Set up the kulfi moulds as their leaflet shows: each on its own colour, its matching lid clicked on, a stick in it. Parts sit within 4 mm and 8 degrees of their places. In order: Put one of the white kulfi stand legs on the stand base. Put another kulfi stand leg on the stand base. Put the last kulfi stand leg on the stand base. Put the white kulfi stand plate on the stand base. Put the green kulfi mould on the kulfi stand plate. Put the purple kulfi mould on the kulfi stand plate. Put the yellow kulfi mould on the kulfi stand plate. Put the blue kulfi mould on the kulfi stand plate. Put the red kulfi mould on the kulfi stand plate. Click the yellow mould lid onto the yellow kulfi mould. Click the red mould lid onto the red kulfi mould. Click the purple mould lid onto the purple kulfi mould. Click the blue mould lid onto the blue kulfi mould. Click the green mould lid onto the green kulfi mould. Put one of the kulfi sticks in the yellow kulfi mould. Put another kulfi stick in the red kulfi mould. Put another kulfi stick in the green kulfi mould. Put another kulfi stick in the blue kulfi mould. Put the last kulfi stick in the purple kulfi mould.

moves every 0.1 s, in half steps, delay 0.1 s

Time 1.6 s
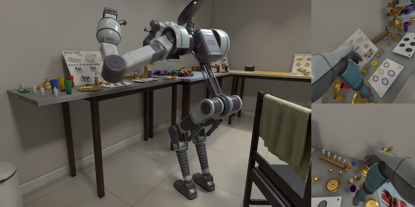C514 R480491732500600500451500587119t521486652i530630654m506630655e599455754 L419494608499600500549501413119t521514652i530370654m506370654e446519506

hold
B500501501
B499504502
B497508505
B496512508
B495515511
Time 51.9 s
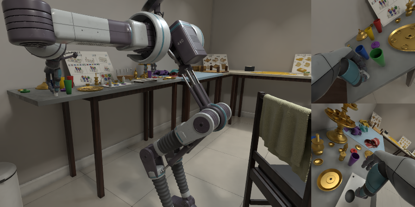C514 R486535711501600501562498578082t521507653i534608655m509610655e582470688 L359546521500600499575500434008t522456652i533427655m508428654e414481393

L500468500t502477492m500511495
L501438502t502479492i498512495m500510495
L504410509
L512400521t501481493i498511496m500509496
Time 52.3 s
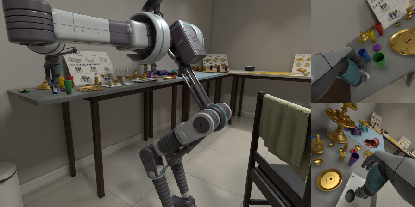C514 R486535711501600501562498578082t521507653i534608655m509610655e582470688 L360535521499600500575500434008t522456652i534428654m508428654e414480393

L528416549
L545444578500502500500
L554474596500504500500
Re499500498 L557490601500504500500e419500577
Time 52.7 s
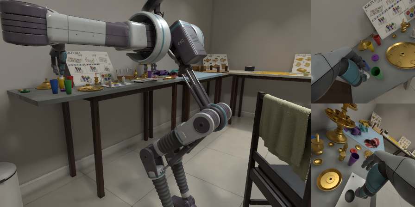C514 R486535711501600502562498578082t521507653i534608655m509610655e582470688 L368522535499600500574501433007t522456652i534428654m508428654e402481402

L559498600500504500500e418496583
Re502494499 L562498601500506500500
L562502601500506500500
L561500599503506501500
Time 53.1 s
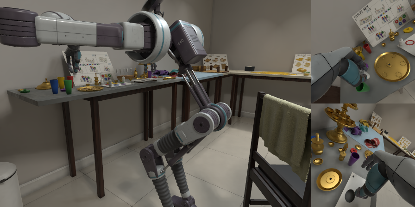C514 R486535711501600502562498578082t521507653i534608655m509610655e582470688 L380522555499600500572501431007t521455652i534428654m508428654e386480422

L562502598503506501500
L564500597501506502500e438496620
L568500596501506502500e443496624
L569500593501506502500t501483494e451496626
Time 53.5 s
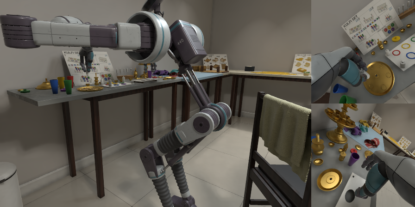C514 R486535711501600502562498578082t521507653i534608655m509610655e582470688 L394522575498600501569502428007t521455652i534428654m508428654e373480446

L572500591500508500500e459498630
L572498591500508500500e468494636
L574500590503506501500e476496634
L576500589503506501500e485498637
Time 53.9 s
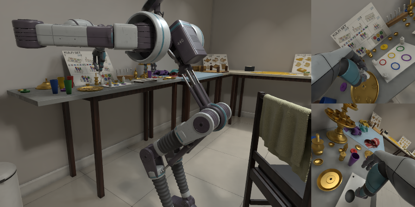C514 R486535711501600502562498578082t521507653i534608655m509610655e582470688 L409522594498600502566503425007t521455652i534428654m508428654e366479474

L578500585503506501500t502482494i497513496m500511495e493496634
L580500584501506502500e499492633
L581500583501506502500e507494634
L585500581501506502500e514498634
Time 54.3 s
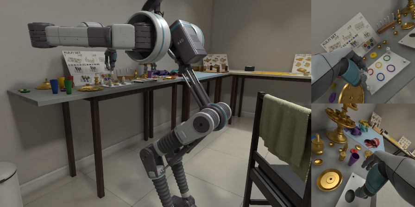C514 R486534711501600502562498578082t521507653i534608655m509610655e582469688 L425522612498600503562504422007t521456652i534429655m508428654e366478502

L583502579503506501500t502484495i497511496m500509496e522500627
L583498582503506501500t502485495i497510496m500508496e528496623
L582500580e538492623
L580508577500504500500t501486496i497509496m500507497e543496616
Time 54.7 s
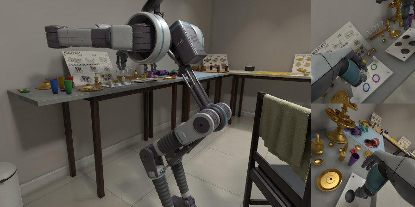C514 R486535711501600502562498578082t521507653i534608655m509610655e582470688 L443522628497600503560504420007t521456652i534429655m508428654e372477529

L569528565t501487496e538512594
L552550550503502501500e532528570
L529560529e517536537
L511556509e505534511
